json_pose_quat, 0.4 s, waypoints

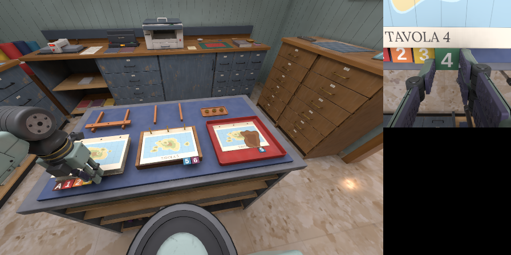R 477 291 928, 0 0 -100, 0 -100 0, 29. Base. Camera 236 -13 1349, 70 -11 -71, -16 -99 0
{"arm": {"position": [0.477, 0.291, 0.928], "rotation": [0.002, 1.000, -0.001, -0.001], "gripper": 0.029}, "base": [0.000, 0.000, 0.000]}

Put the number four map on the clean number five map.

{"arm": {"position": [0.478, 0.248, 0.981], "rotation": [0.001, 1.000, -0.001, 0.000], "gripper": 0.020}}
